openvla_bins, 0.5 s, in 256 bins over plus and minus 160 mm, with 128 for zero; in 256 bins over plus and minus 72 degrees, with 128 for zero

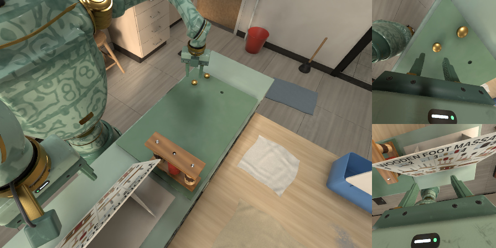R -206 125 339, -4 55 84, -58 67 -47, 80. L 35 -220 848, -4 54 84, 99 15 -4, 44. Base. Camera 1552, 4 -55 -84

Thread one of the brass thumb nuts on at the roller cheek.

128 128 128 128 128 128 185 130 122 134 127 125 124 103 128 128 128
